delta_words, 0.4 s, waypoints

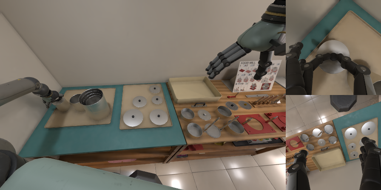R 311 205 288, 0 100 0, -98 0 18, 126, tips 0 -75 145, 23 74 147, 0 74 147, -23 74 147. L -691 634 527, -32 87 38, 76 -1 65, 12, tips 0 16 143, 23 -78 145, 0 -13 145, -23 -78 145. Base. Camera 753, 0 74 67, 100 0 0

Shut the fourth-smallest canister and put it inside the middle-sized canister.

R up 1 near 1 tipaway 0t500500500i500500500 L right 62 up 133 away 48 cw 15 tipleft 1 close 12t500476488i500500500m500538476r500499500 B500500500
